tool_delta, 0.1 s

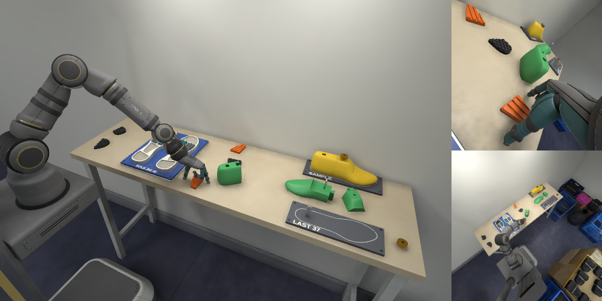R -103 647 751, 0 100 0, 97 0 -25, 55, tips 12 -7 104, 12 85 105, 6 36 62. Base. Camera 662, 0 57 82, 100 -1 0

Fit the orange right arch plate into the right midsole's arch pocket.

R500500501500500500491t500509500i500492500m500500500 B500500500
